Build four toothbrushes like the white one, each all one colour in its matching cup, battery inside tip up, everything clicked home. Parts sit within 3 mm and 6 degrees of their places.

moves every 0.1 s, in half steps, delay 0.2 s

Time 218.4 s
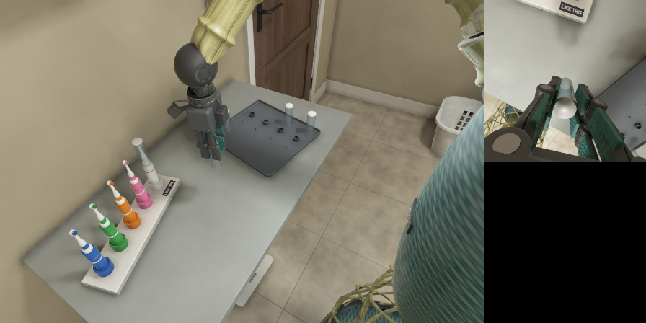C547 R468628383500600500530499595024e552490418

R417464431e448510454
R417466431e447512453
R417466434e448512450
R417466434e447516448
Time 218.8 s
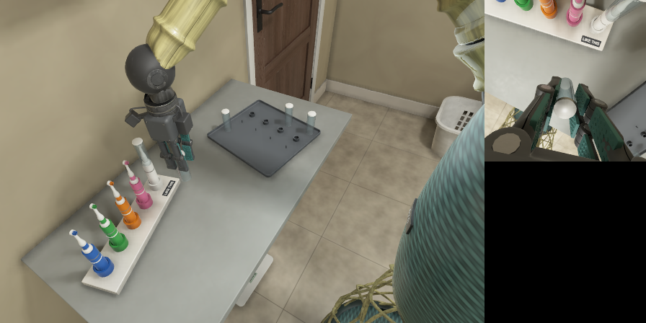C547 R453621370501600500530499595024e544491410

R417466431e449518447
R417464431e450520446
R417464431e449524444
R419464433e450526442
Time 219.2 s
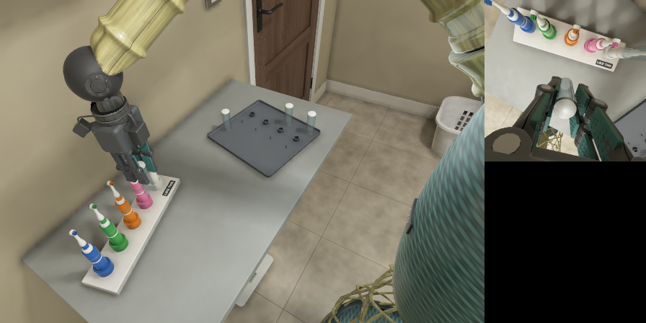C547 R435614355501600500530500595024e532495399

R419466433e450530439
R417468431e448534436
R421474436e449538437
R428484441e453540440
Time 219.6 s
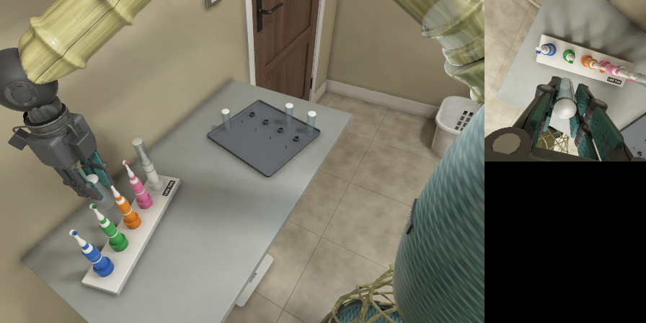C547 R417606340501600500530500595024e521501386

R449500459e464536457
R472514477
R491512494
hold
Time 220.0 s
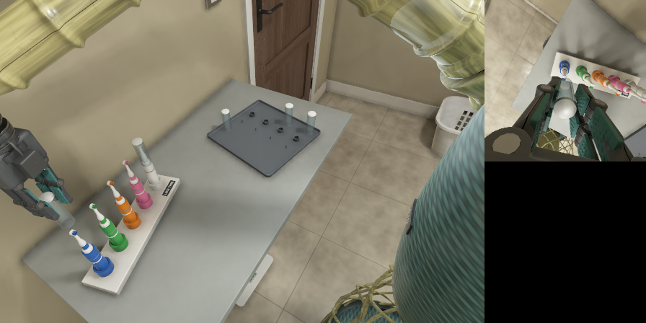C547 R404604329501600500530500595024e511509374

R500498500
hold
R500504500
R499516503
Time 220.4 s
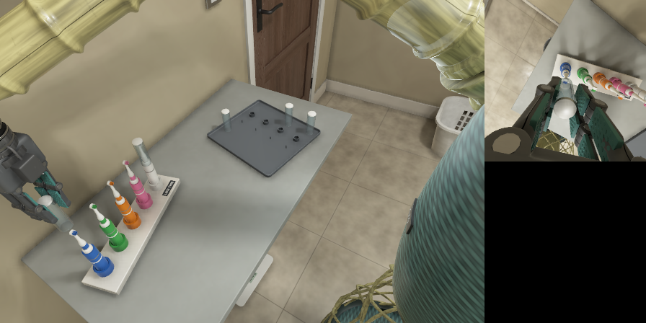C547 R403605329500600500530500595024e510511373

R498528501
R497534499
R499538498
R500548500
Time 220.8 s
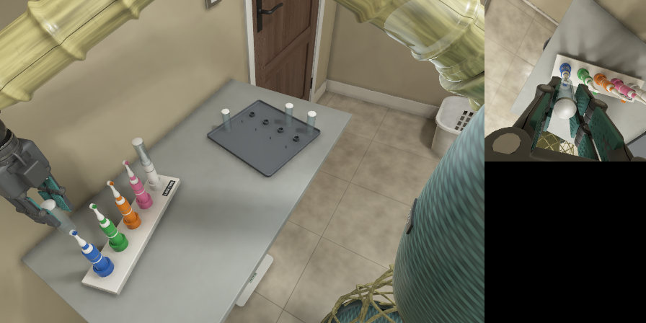C547 R403609329500600500530500595024e509512373

R501560502
R501564502e484528505
R500558500e484528505
R502542499e489520502
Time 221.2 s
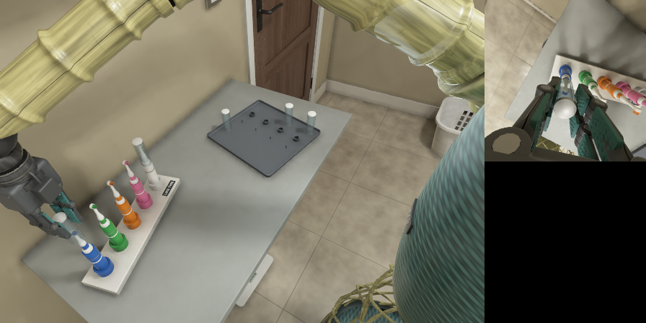C547 R403621329500600500530500595024e506516372

R502526499e493514500
R502520499
R500522500
R498522501
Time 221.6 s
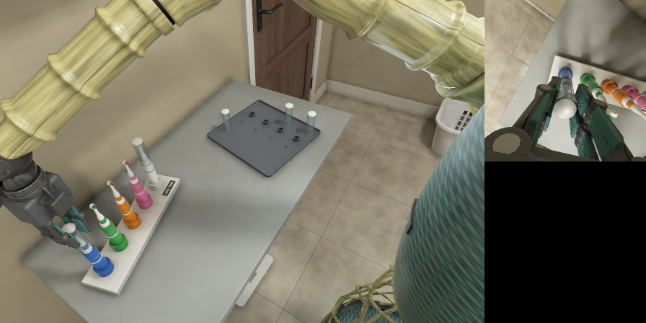C547 R403630329500600500530500595024e504521373

R500528500
R500530500
hold
hold
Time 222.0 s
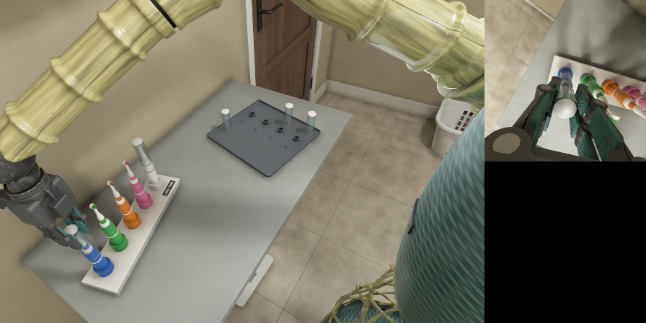C547 R403630329500600500530500595024e503522373

hold
R499514498
R499502498
R499494498
R502488499500500500500
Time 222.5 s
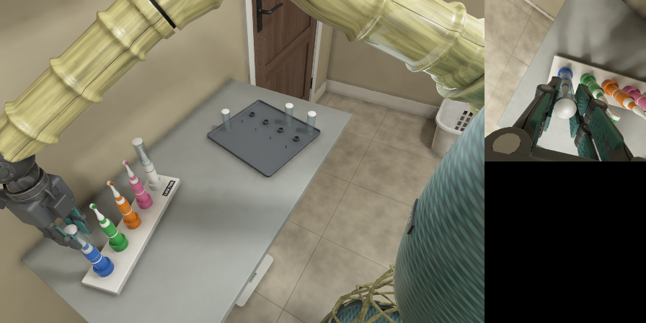C547 R403630329500600500530500595024e504522373

hold
hold
hold
hold
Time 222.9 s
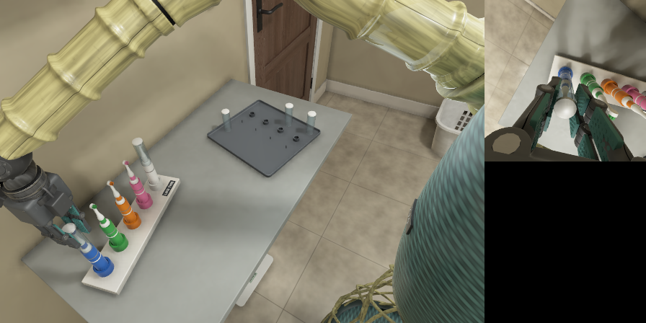C547 R403629329500600500530500595024e504521372

hold
R500504500
R500510500
hold
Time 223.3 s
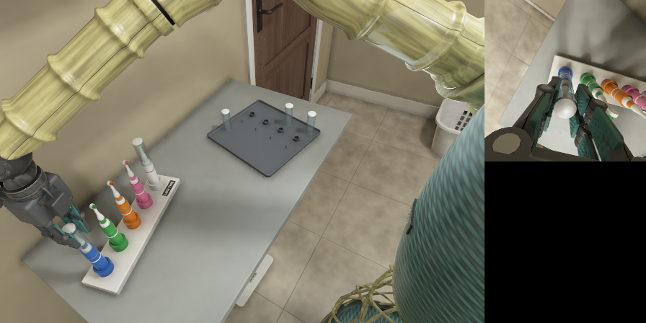C547 R403629329500600500530500595024e504521372

R500502500500500500517
hold
hold
hold
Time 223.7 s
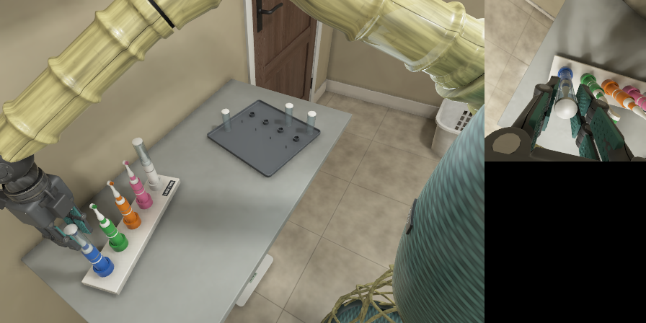C547 R403630329500600500530500595042e504522372

hold
hold
R502484499
R502466499
R502442503e514474508
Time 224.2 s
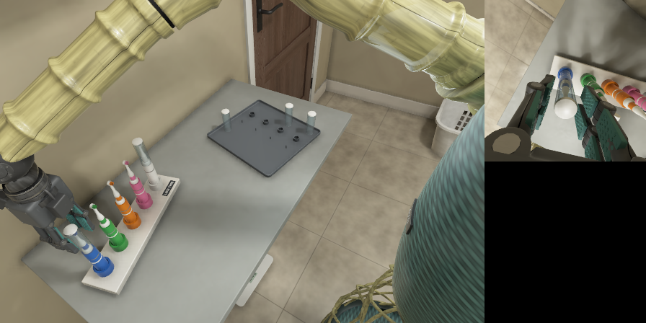C547 R403630329500600500530500595041e504521372

R506428510e521466515
R519432535e532458532
R535452561e539456549
R546476582e544460564
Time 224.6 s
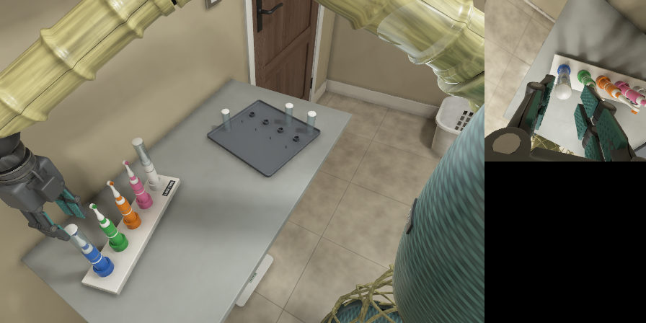C547 R404617331500600500530500595041e507516374

R552496592e546466570
R554510596e545474573
R554516596e545480573
R554518596e545484569
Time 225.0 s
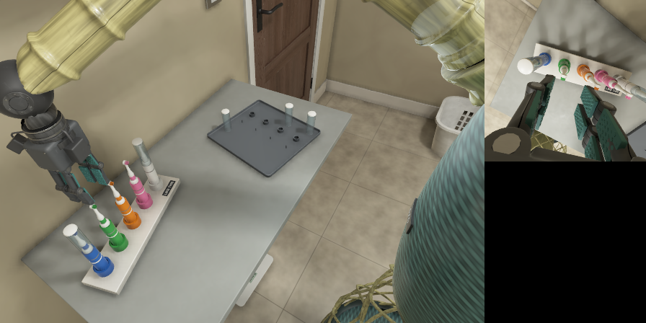C547 R414613349500600500530500595041e516507386

R554520596e546488568
R556520595e546492568
R554520596
R554518596
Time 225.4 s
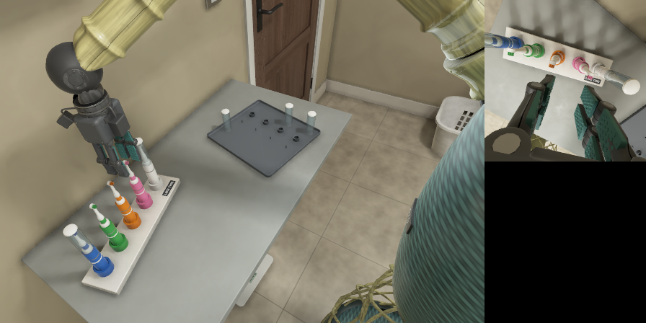C547 R426617370500600500530500595041e526503402

R553518594e550498561
R554520596e551502563
R554520596e551502560
R554520596e552504557
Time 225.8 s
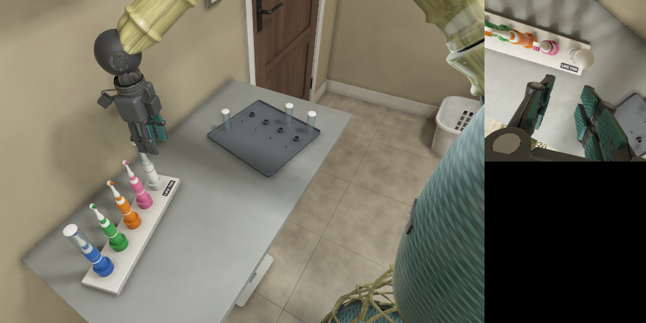C547 R437621390500600500530500595041e537502416

R555518593e553506555
R553518594e551508553
R553520594e553510552
R553520594e552512550
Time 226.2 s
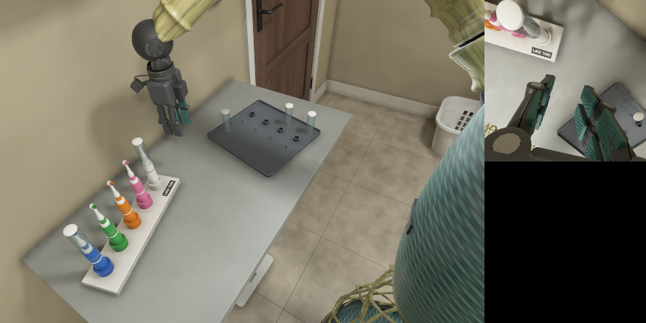C547 R449626411500600500530500595041e548503428

R554520596e554514549
R553520594e554514546
R553524594e553518545
R552526592e551522544
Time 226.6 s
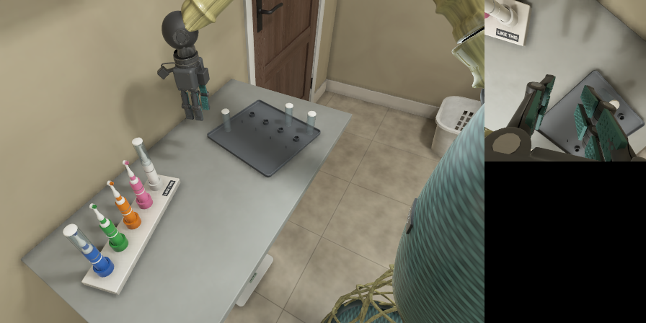C547 R461630432500600500530500595041e560506440

R551534591
R544546579
R536556562
R523550537
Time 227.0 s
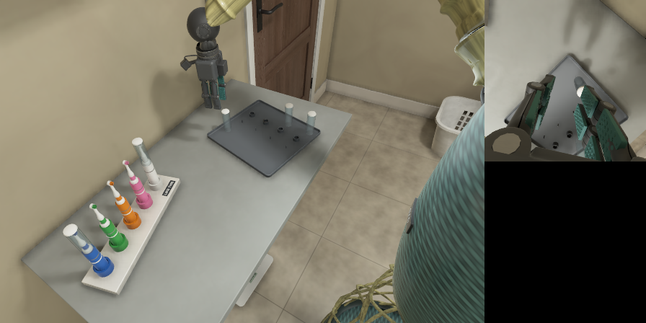C547 R472637452500600500530500595041e572511450

R509536515e499524514
R502518503e498514508
Re498504501
R499498498
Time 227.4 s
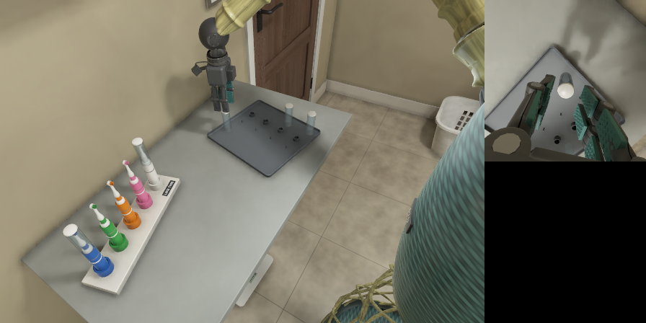C547 R476647459500600500530500595041e574517454

hold
R499502498
R500516500
R500534500
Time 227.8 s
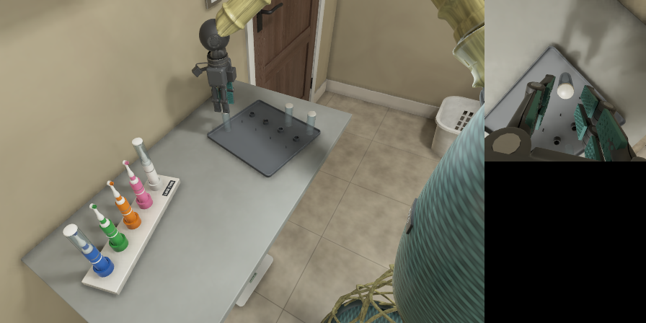C547 R476647459500600500530500595041e574517455

R500548500
R501554497
R501538497
R499516498
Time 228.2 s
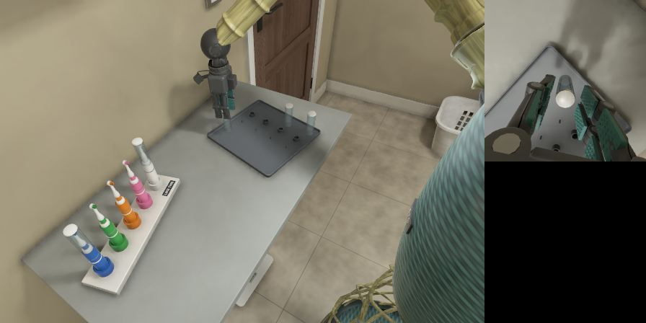C547 R476655460501600500530500595041e571520455

R500502500
hold
R499500498500500500460
R499500498
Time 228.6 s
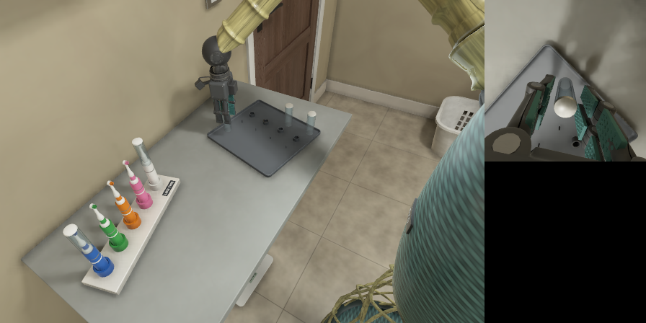C547 R476659459500600500530500595041e568522455

hold
hold
hold
hold
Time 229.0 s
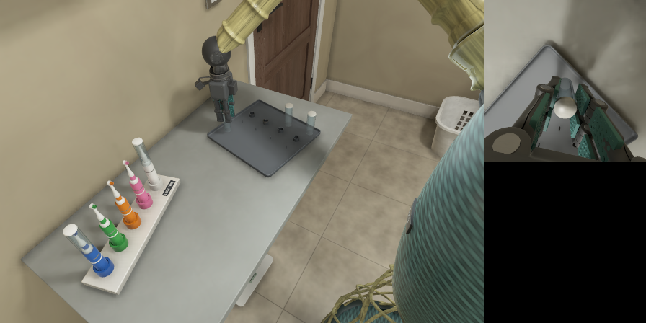C547 R476659459500600500530500595024e568522455

R500484500
R499466498e518488503
R494440487
R489424474
R473418453
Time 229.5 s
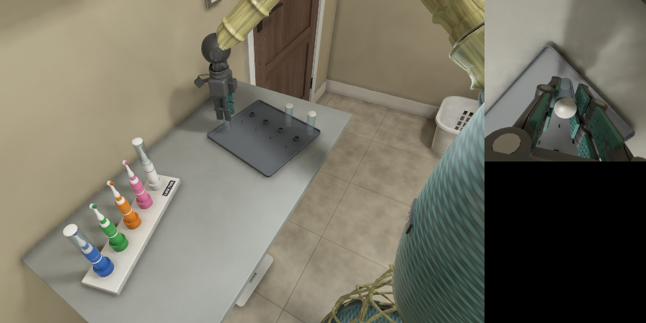C547 R476655459500600500530500595024e570521455

R461428433e486462469
R452440422
R450450418
R446456413e458474458
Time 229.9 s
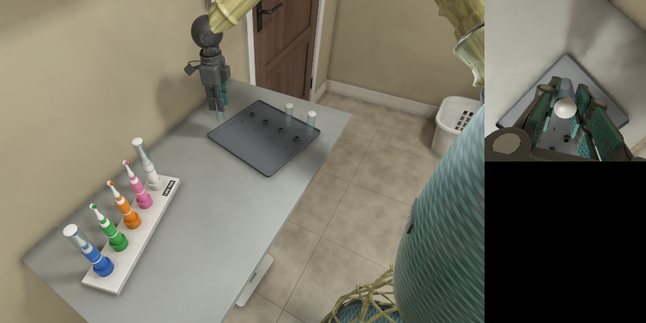C547 R471639450500600501530499595024e570512450

R447462410e456482459
R447464410e457482456
R448464412e455482455
R448464412e456482452
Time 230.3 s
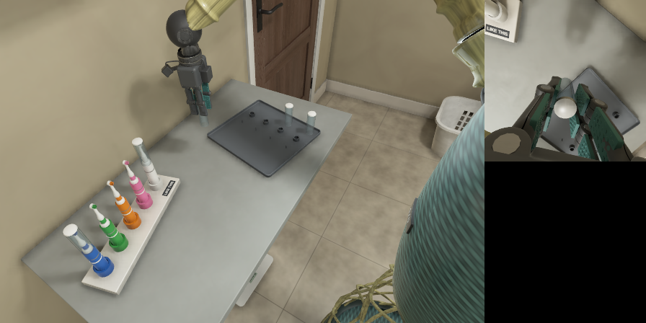C547 R460630432501600501530499595024e561506441

R447462410e455484450
R445464412e455486450
R445464412e456488447
R447464410e457490446
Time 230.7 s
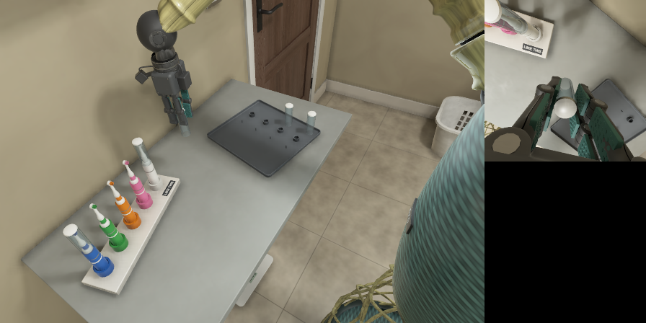C547 R448622413501600500530499595024e551502430

R448464412e457492446
R448462412e456494445
R447464410e458496444
R447464410e459498441
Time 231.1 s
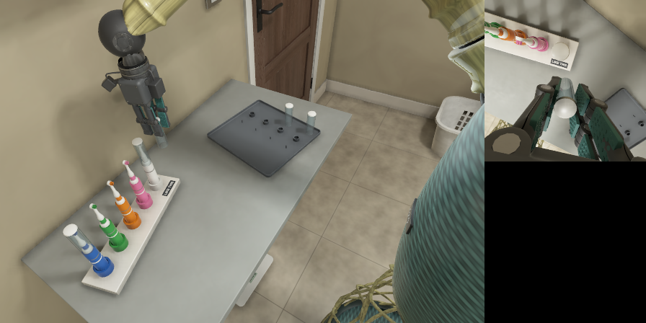C547 R437614394501600500530499595024e541500418

R445462412e459500441
R446462413e460502440
R445464412e459506438
R447472410e457510435
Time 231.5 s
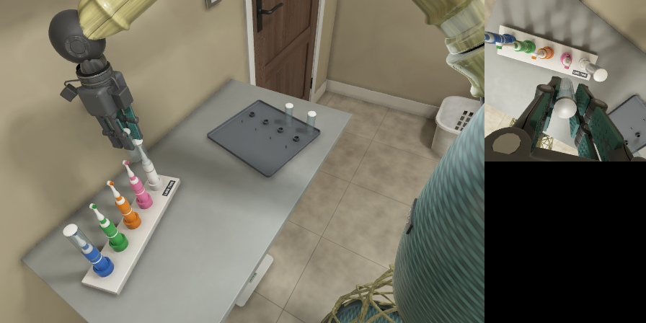C547 R425606374501600500530499595024e531500405

R447478410e457516435
R452496419e457522442
R461514433e461526451
R475526459
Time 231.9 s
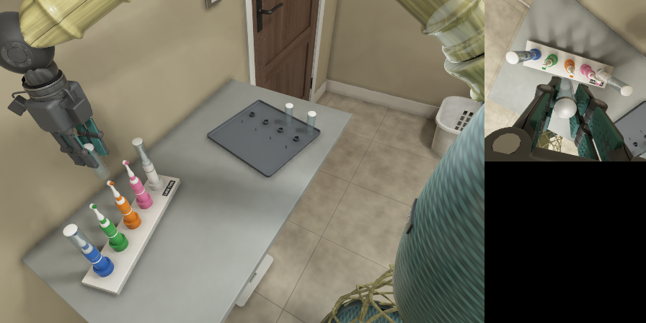C547 R414600355501600500530500595024e522502391

R489530483
R498520497
R501506502
hold
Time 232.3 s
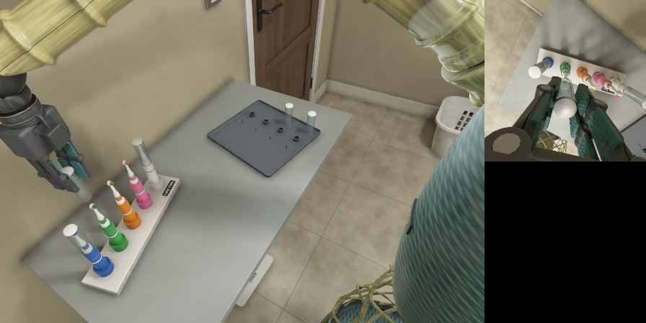C547 R408605345501600500530500595024e515507383

hold
R502514499
R502530499
R500538500
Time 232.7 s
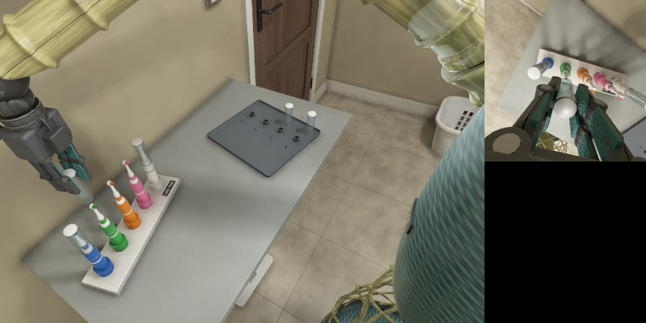C547 R408605345500600500530500595024e515507383

R500538500
R500548500e487522506
R500560500e484528505
R498564501e483530503
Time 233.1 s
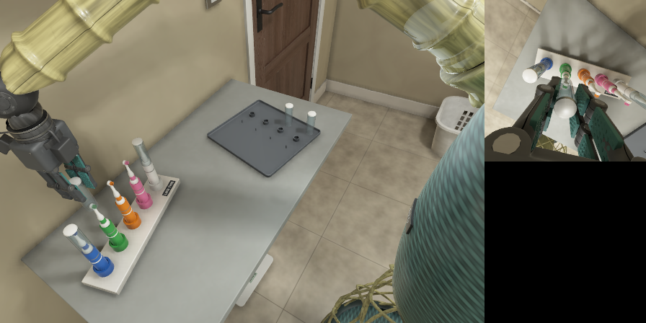C547 R408613345501600500530500595024e513510383

R500558500
R502540499
R502526499
R500520500
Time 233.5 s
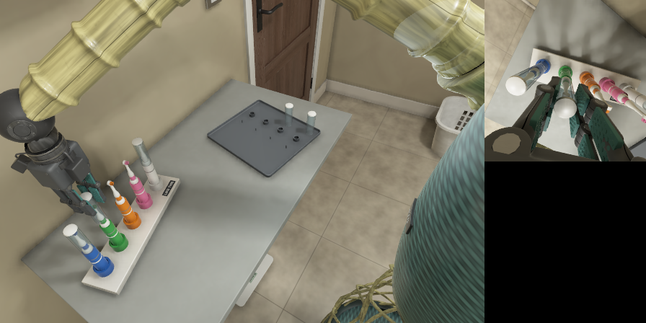C547 R408626345501600500530500595024e510516384

R500522500
R500522500
R502530499
hold
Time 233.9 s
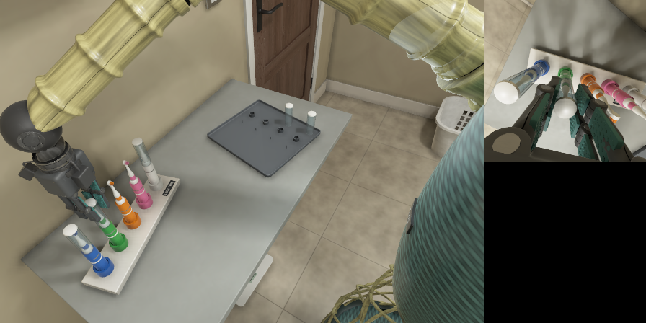C547 R408630345500600500530500595024e509518384

R499530498
hold
hold
R502514499
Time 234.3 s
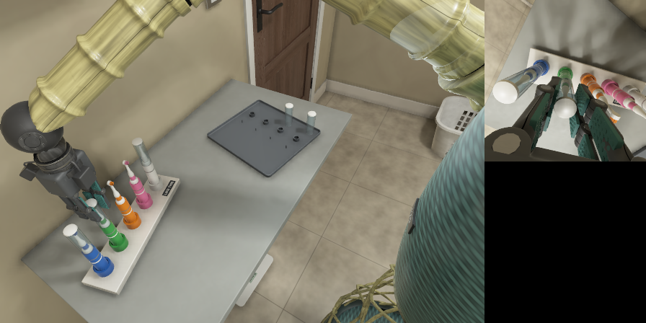C547 R408630345500600500530500595024e508518383

R500502500
R500494500
R502488499
hold
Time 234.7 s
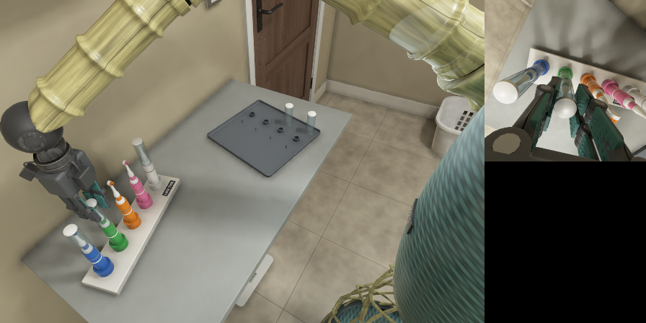C547 R408630345500600500530500595024e509517383

hold
hold
hold
hold
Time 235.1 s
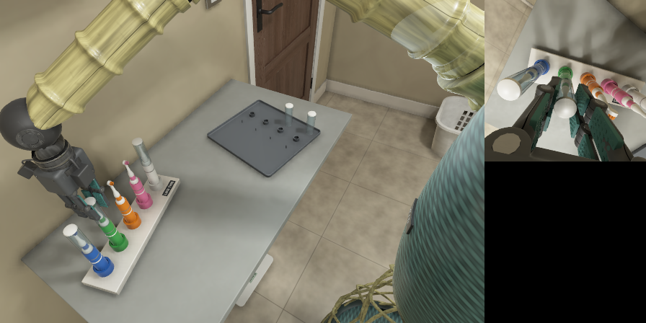C547 R408629345500600500530500595024e509516383

R500504500e499506506
R500510500e497510507
hold
R499502498500500500517
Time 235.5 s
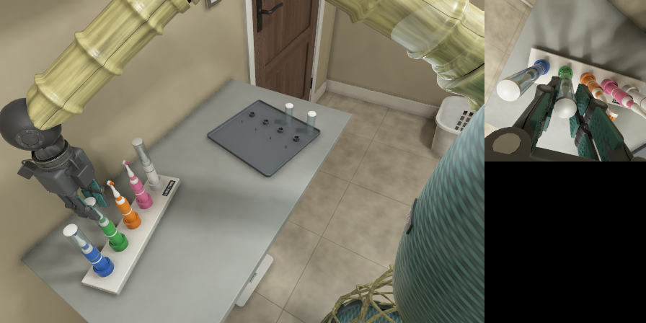C547 R408629345500600500530500595024e509517384

hold
hold
hold
hold
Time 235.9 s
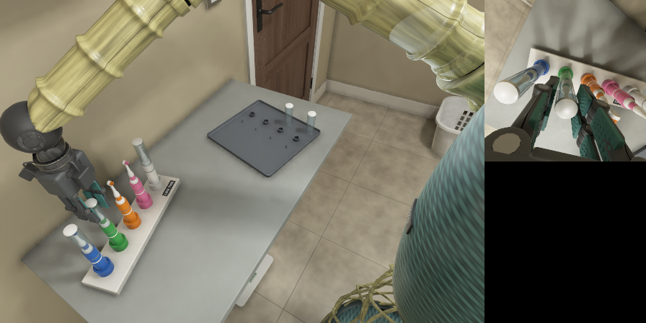C547 R408630345500600500530500595038e509518384

hold
R502484499
R503468501
R504444502
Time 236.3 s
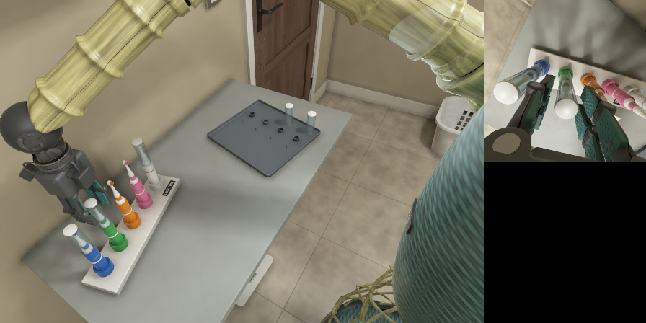C547 R408629345500600500530500595041e509517384

R509430506
R524434523e535458526
R545452543e546456544
R564474562e555456555
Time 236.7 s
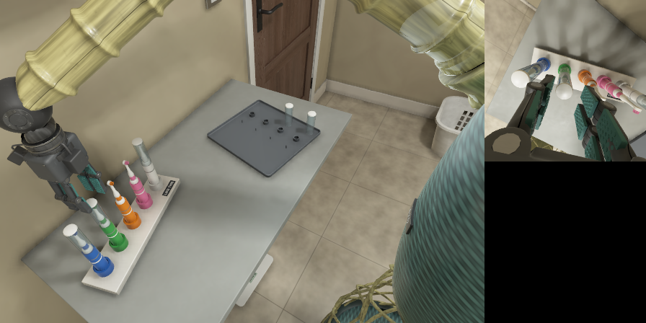C547 R409618346500600500530500595041e512512384

R576494570e559460562
R579506571e558466563
R577514572e557472561
R577520572e555478558
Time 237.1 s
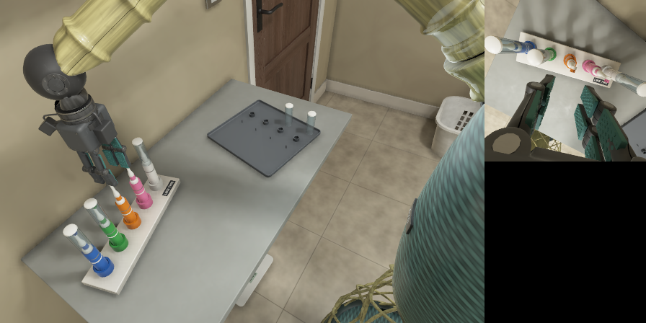C547 R423613360500600500530500595041e524502395

R577522572e555480555
R577522572e557482554
R576520570e559486553
R577520572e560488552
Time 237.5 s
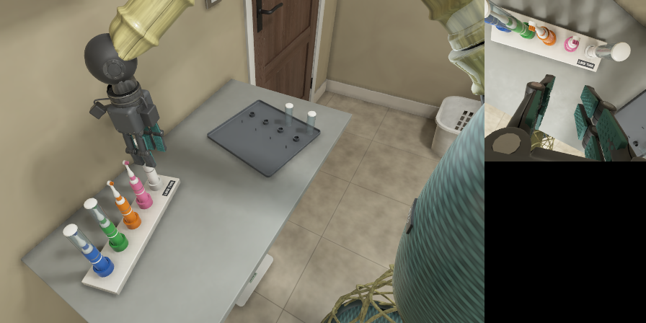C547 R440618375500600500530500595041e536497408

R577520572e560490552
R577520572e561492549
R577520572e563494548
R577520572e564496547
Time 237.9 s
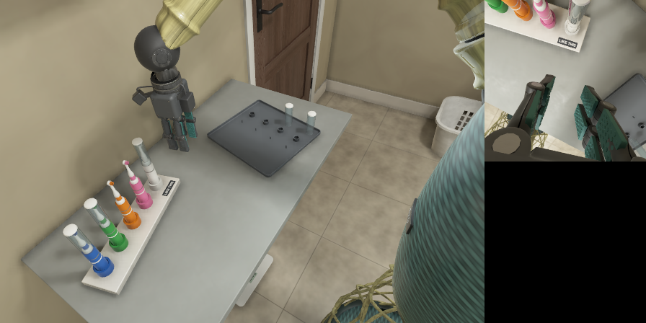C547 R457622391500600500530500595041e549494420

R576520570e563498545
R576520570e565500544
R576520570
R579522571
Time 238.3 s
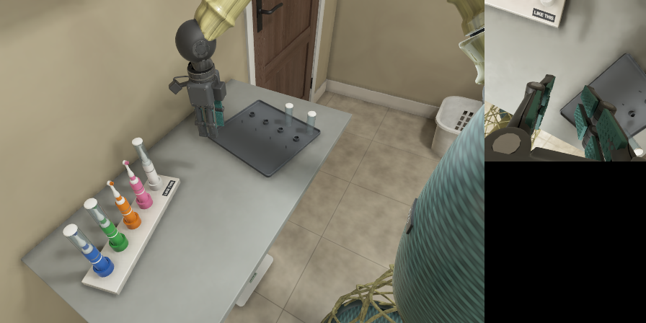C547 R474626407500600500530500595041e564493430

R577520572e570508541
R577520572
R577520572
R576520570e574514536
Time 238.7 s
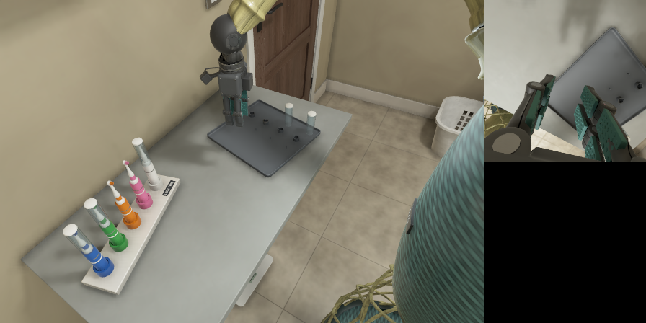C547 R491631423500600500530500595041e579494440

R576520570
R576522570
R576520573500500500500e577520530
R575520571e580526531
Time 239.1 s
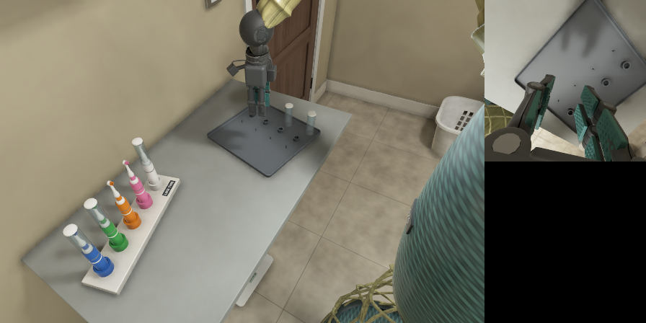C547 R507635439500600500530500595041e596497448

R576522570e575526526
R570528565e565524521
R561532556e549526519
R540532539e526520512
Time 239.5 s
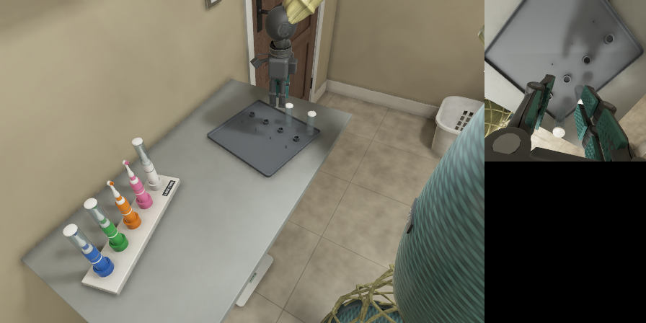C547 R524640454499600499530501595041e613502454

R520526521e504514507
R507516507
hold
hold
